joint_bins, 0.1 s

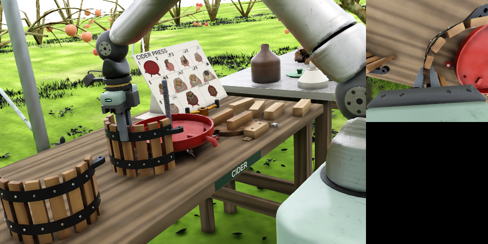R joints 4 36 21 93 -15 54 2, 583 114 136, -1 1 -100, 36 -93 -1, 12. Torso joints 468. Base. Camera -137 687 445, 64 -70 -30, -76 -64 -10

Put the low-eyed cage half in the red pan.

130 124 128 122 130 138 126 0 128 128 128 128
